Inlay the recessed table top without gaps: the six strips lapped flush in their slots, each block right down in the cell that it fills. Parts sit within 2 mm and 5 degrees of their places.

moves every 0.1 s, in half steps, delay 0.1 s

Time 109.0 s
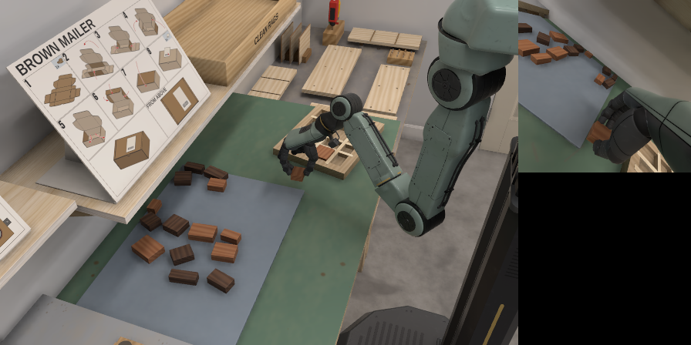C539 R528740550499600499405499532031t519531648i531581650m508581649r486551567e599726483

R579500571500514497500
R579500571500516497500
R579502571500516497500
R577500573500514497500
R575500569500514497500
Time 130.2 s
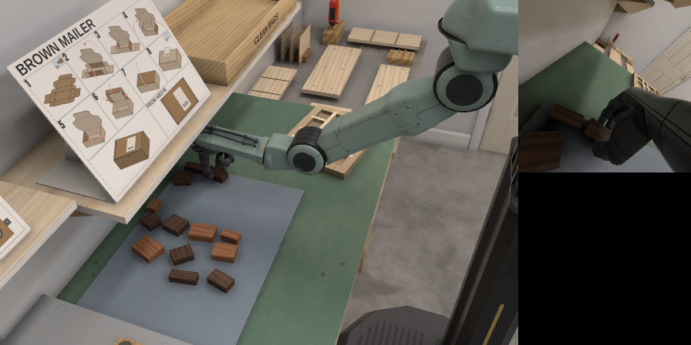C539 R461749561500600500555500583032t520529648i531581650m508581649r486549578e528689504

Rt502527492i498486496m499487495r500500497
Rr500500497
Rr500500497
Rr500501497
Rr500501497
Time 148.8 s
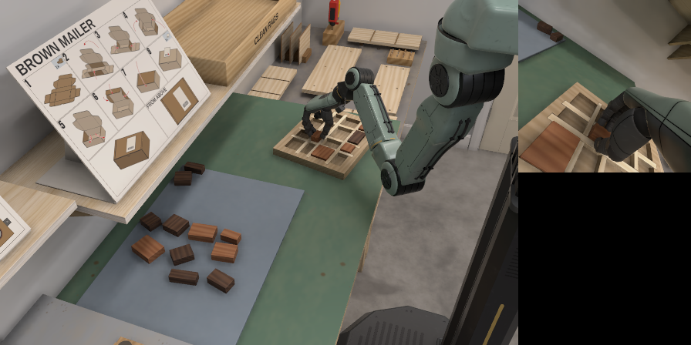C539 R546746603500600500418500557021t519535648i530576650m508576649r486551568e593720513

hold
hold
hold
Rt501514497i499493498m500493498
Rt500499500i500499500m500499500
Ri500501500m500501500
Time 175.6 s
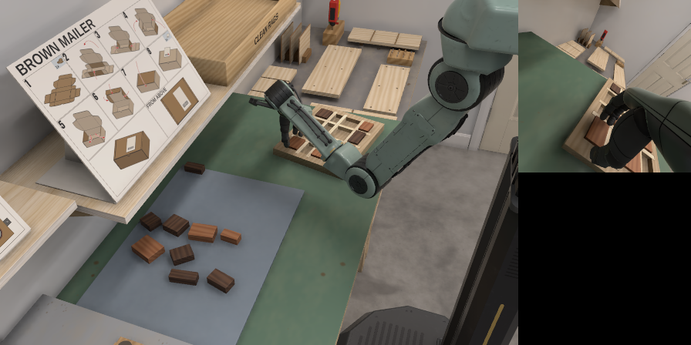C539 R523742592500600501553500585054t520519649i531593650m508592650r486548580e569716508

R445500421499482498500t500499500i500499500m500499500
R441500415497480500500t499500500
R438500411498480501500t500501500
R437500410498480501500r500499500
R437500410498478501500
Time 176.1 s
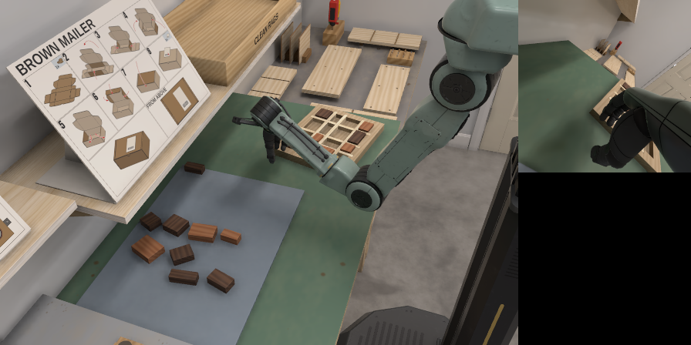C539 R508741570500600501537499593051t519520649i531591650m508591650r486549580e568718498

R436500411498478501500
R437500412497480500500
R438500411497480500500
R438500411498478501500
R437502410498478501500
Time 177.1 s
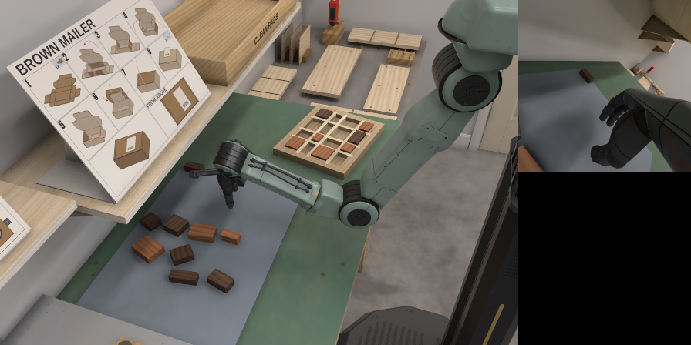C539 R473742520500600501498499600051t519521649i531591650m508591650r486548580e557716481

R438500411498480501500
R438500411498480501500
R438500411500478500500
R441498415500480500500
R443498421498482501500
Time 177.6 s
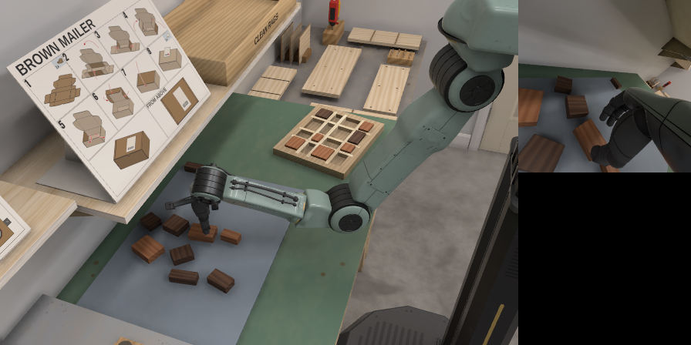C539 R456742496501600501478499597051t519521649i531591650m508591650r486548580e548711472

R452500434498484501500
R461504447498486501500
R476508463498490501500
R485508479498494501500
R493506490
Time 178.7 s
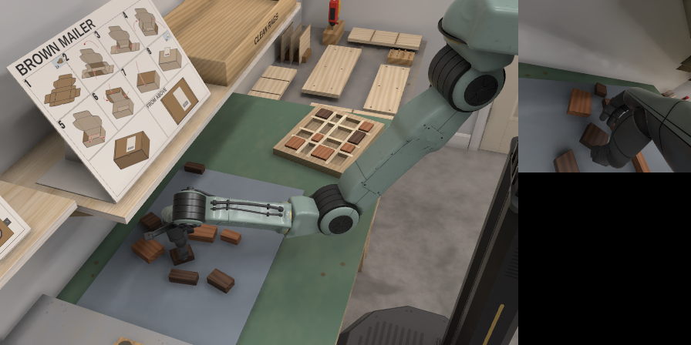C539 R442744477500600500463500593051t519521649i531591650m508591650r486548580e540705465

R500522500
hold
R500502500
R500500500t500502500i500498500m500498500
Rt500505500i500495500m500495500
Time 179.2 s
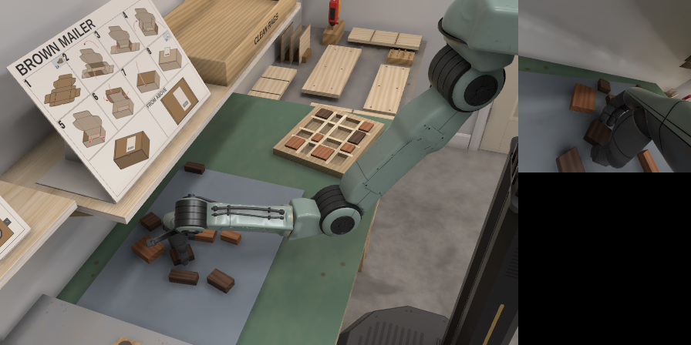C539 R442749478500600499463500593051t519521649i531591650m508591650r486548580e541706466

Ri500495500m500495500
Rt500504500i500495500m500495500
Rt500504500i500495500m500495500
Rt500504500i500495500m500495500
Ri500498499m500498499
Rt501515497i499494498m500494497r500501497
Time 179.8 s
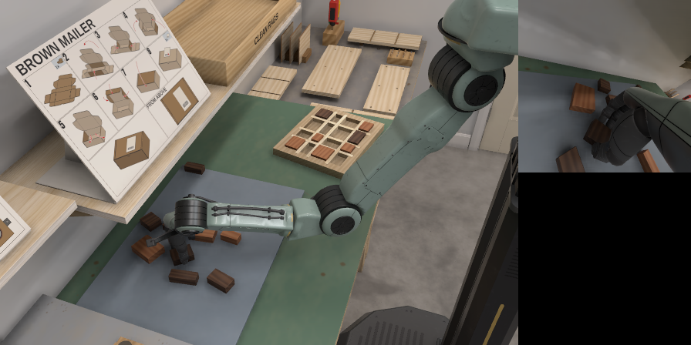C539 R442749478500600499463500593039t520525649i531584650m508584650r486548580e541706466

Rt502525493i499489497m500489495r500500496
Rt502528492i498487497m500488496
Rt502528492i498486497m499486496r500500497
Rr500500497
Rr500500497
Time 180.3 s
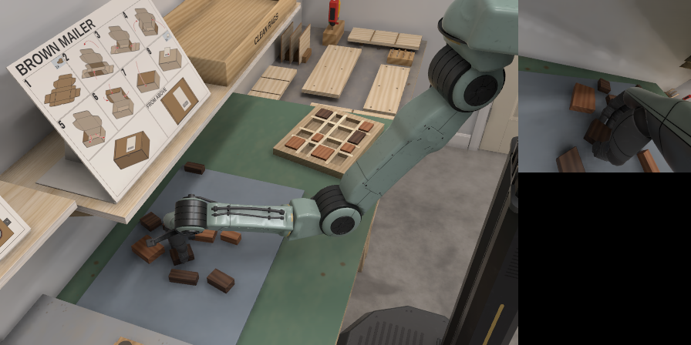C539 R442749477500600499463500593036t520528648i530583650m508583650r486548576e541706466

Rr500501497
Rr500501497
R500498500
R500486500r500501497
R501472502
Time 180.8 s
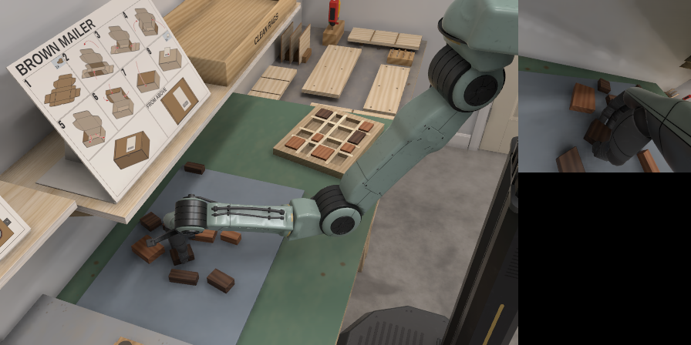C539 R442749477500600499463500593036t520528648i530583650m508583650r486549571e541706466

R507462507500502500500
R517460517500504500500r500502498
R535472539502508499500
R554488557502512499500
R566498571500516500500
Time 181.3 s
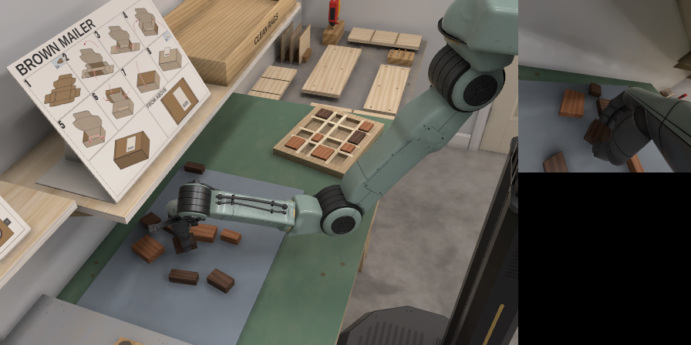C539 R447741482500600500466500594036t520528648i530583650m508583650r486552567e543707467

R572500576500518500500
R575500577500518497500
R576500578500518497500
R575502579502518499500
R575502579502520499500
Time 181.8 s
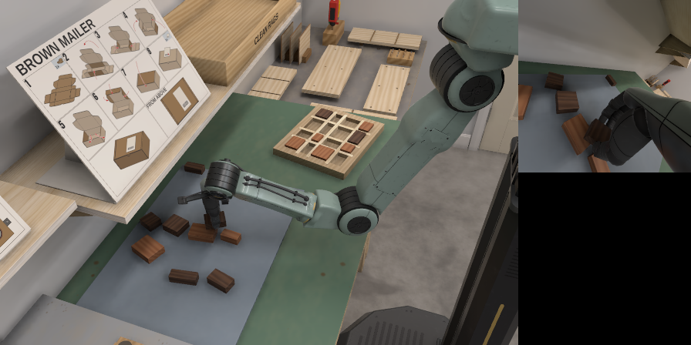C539 R464740500499600500480500598036t520528648i530583650m508583650r486552567e556716475

R575500579502520499500
R575500579502518499500
R575500579502518499500
R575500579502518499500
R576500578500518497500
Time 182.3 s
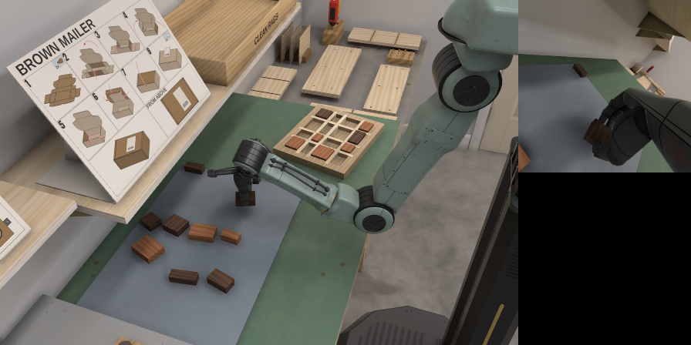C539 R487740524499600500499500600036t520528648i530583650m508583650r486552567e569721482

R576500578500518497500
R575502579502518499500
R575500579502520499500
R576500578502520499500
R575500579502518499500
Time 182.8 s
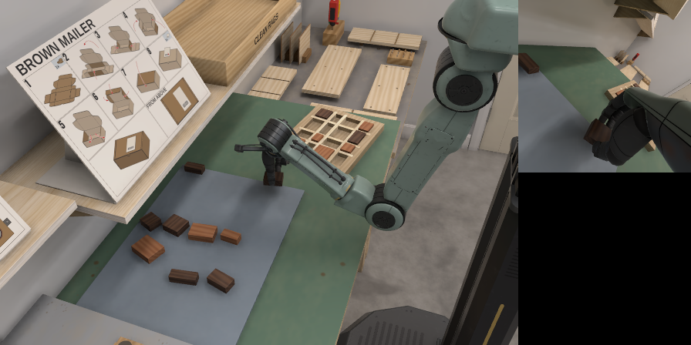C539 R508740545499600499517501599036t520528648i530583650m508583650r486552567e578723486

R575500579502518499500
R575500579502518499500
R573500578502518499500
R573500578502518499500
R575498579503518500500
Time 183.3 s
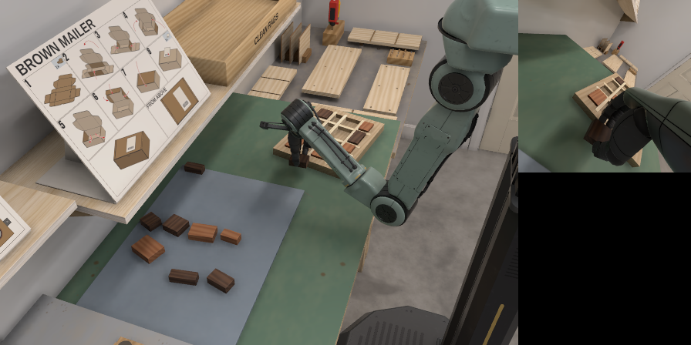C539 R529740567499600499533501594036t520528648i530583650m508583650r486552567e584724491

R575498579504518499500
R571500577503518498500
R566500571502516499500
R556500561502514499500
R544504550502512499500
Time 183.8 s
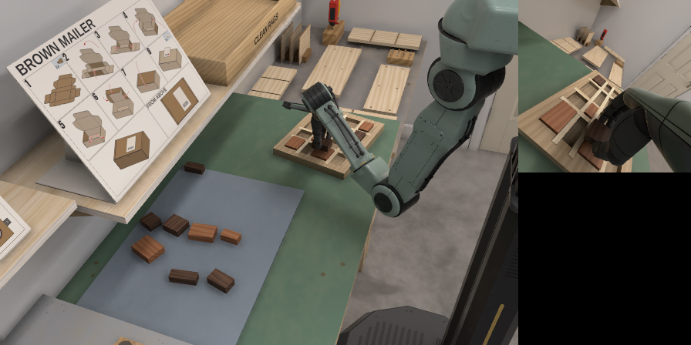C539 R549740587499600500548501588036t520528648i530583650m508583650r486552567e586723498

R529508533502508499500
R520508520502506499500t501527492i499486496
R510504510
hold
hold
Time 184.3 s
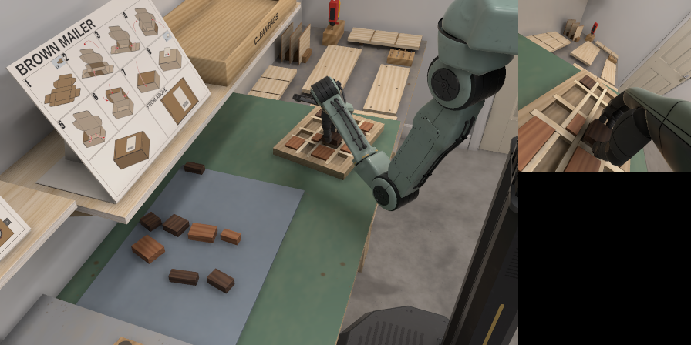C539 R557742596499600500554500584036t519528648i530583650m508583650r486552567e586722502

hold
R497510500502500499500
R497518500502502499500
R497516500
R500508503
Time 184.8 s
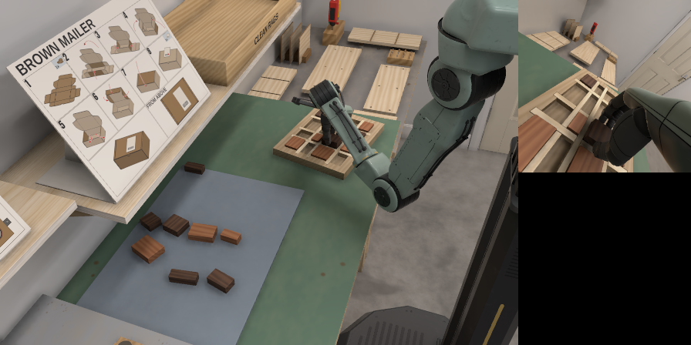C539 R557745596500600501555499583036t519528648i531583650m508583650r486552567e587722501

hold
R503500498
R502500496
R499502496
R496502498
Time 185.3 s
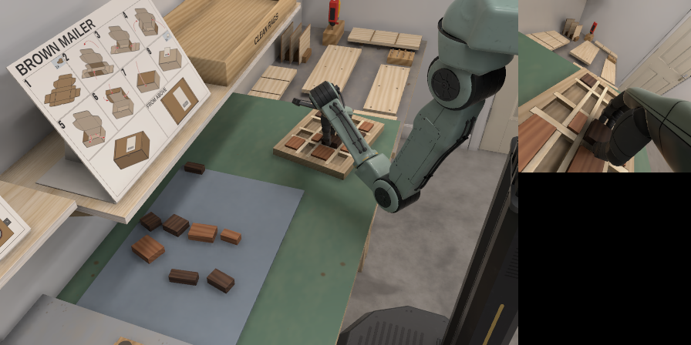C539 R557745596500600501555499583036t519528648i531583650m508583650r486552567e587723501

hold
R498502501
R500502503
R500504500
hold
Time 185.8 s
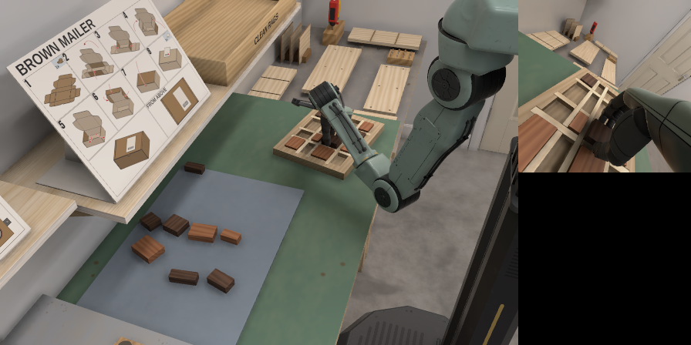C539 R557745596500600501555499583036t518528648i531583650m508583650r486552567e587723501

R500504500t503527493m500486495
hold
hold
R500500500
hold
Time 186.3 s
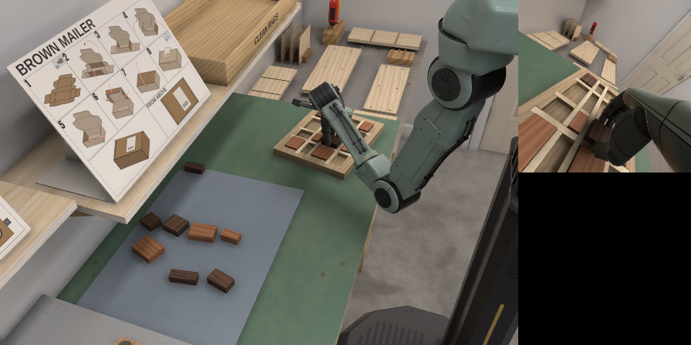C539 R557746596500600501555499583036t519527648i531582649m508583650r486552567e587723501

hold
hold
Rt503524494i499489498m499488496
Rt501510498i500495499m500495498
Rt499500500i500500499m501500500
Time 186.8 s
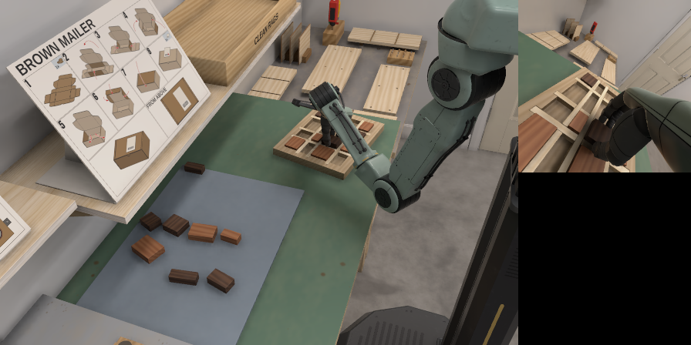C539 R557746596500600501555499583036t519527648i531583650m508583650r486552567e587723501

Rt499499500i500500499m500501500
Ri500501500
Rt500499500m500501500
Rt500498500i499502500m500502500
Rt500495500i499505500m500505500r500499502
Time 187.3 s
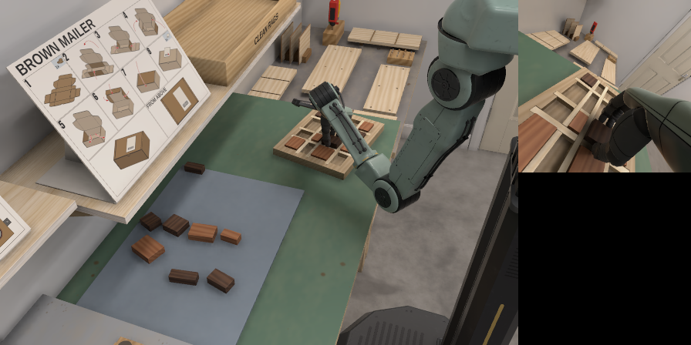C539 R557746596500600501555499583040t519526648i531585650m509586650r486552567e587723501

Rr500497507
Rt500494500r500497508
Rr500498508
R496492498t500491500i500503500m500503499r500499505
R494482495500498500500t501486500i500507500m500507499r500500504
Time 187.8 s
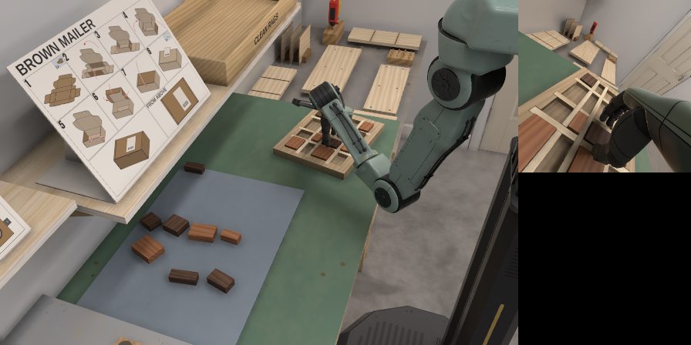C539 R557745596500600501555499583047t519523648i530590650m509590650r487548577e587723501

R481480484500494500500t501488500i500510500m500509500
R464482471500490500500t500492500i500511500m500510500
R451490459500486500500t500494500i500509500m500509500
R439496450500482500500
R429500443500478500500
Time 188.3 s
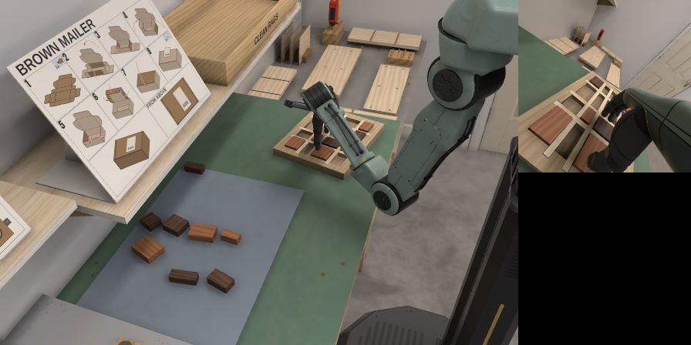C539 R548741588500600501547499588078t520507648i530605650m509604650r486549579e585723499

R422500436500476500500
R418500434498476501500
R416500432498476501500
R418500431497474500500
R419502433497474500500
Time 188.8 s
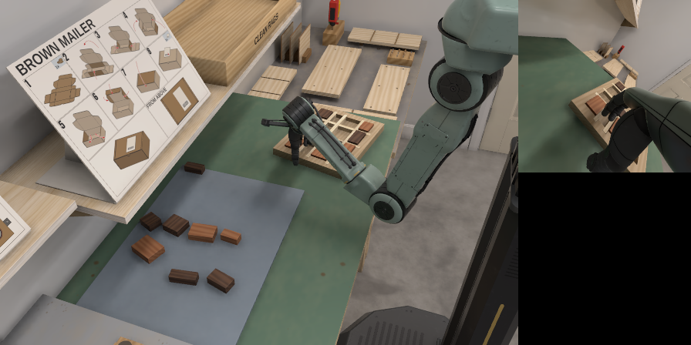C539 R526741570500600502526498596080t520506648i530606650m509606649r486549580e583724493

R418502434498476501500
R416500432497476502500
R416500432497474502500
R416500432498474501500
R418500434498476501500
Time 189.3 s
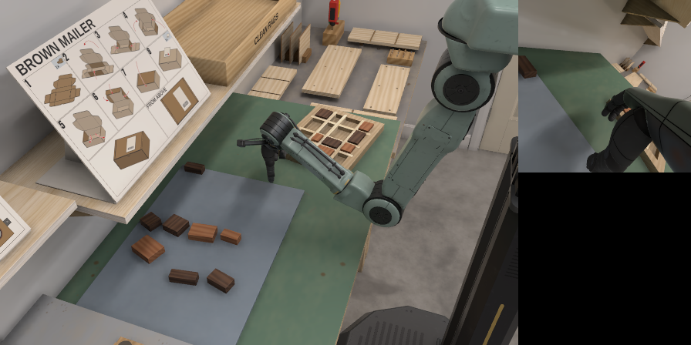C539 R503741552500600501503499600080t520506648i530606650m509606649r486549580e577723489

R416498432498476501500
R416498432498474501500
R418500434498474501500
R418500434500474503500
R416500432500476503500
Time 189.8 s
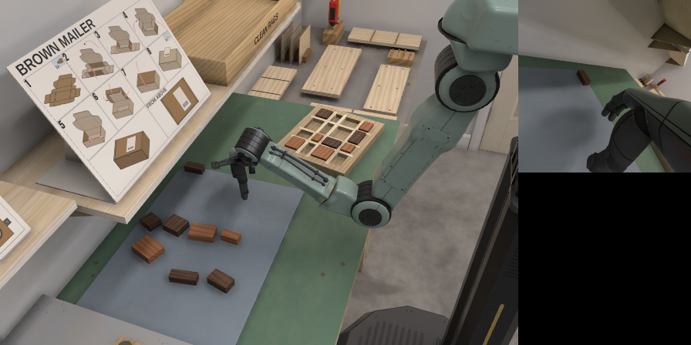C539 R480741533501600501479499598080t520506648i530606650m509606649r486549580e568720486

R416500432498476501500
R416498432498474501500
R418498434498474501500
R418500434498476501500
R418500434500476503500
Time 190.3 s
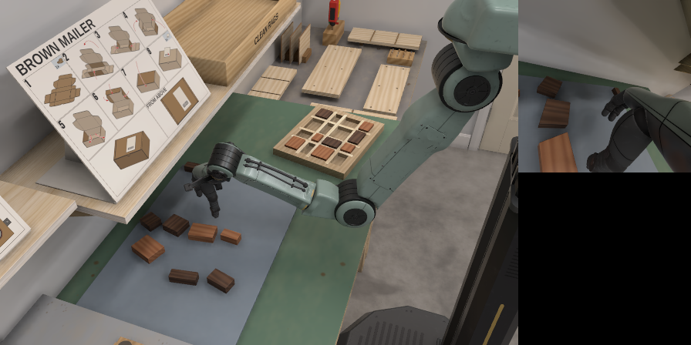C539 R457741514501600501456500590080t520506648i530606650m509606649r486549580e555715481

R418500434500474503500
R416498432498474501500
R418498434498476501500
R420498437500476503500
R425500441500478503500
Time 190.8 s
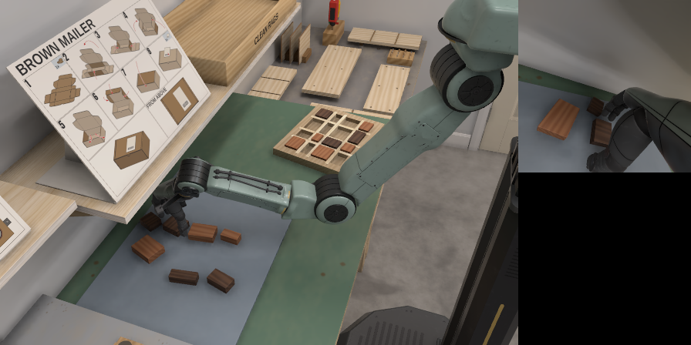C539 R434742496501600501437500577080t520506648i530606650m509606649r486549580e541706476

R435500448500482503500
R448502459498484501500
R463506473498488501500
R477508482500492503500
R490506493
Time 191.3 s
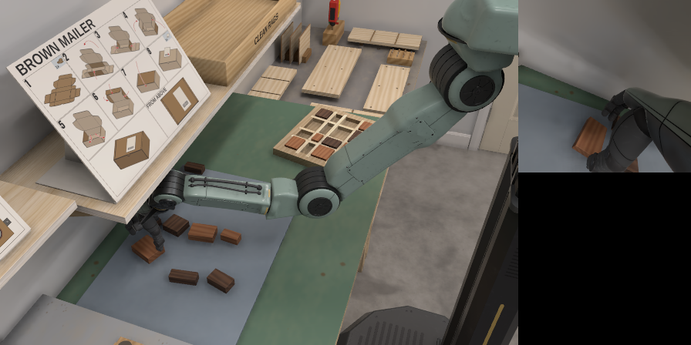C539 R419743484501600501426500567080t520506648i530606650m509606649r486549580e530696472

hold
R500500503
hold
hold
hold
R500514500
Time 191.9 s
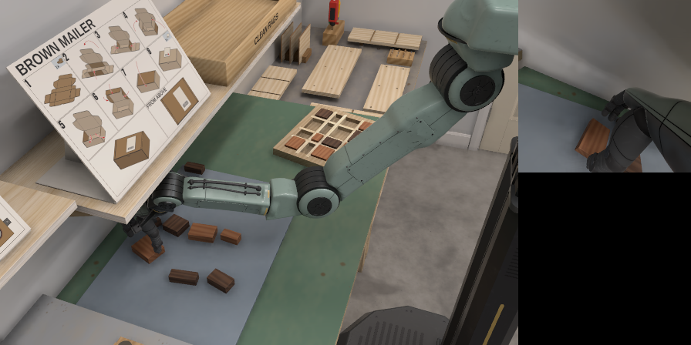C539 R418743483500600501425499566080t520506648i530606650m509606649r486549580e530696472

R498530501
R498530501
R500522500
hold
hold
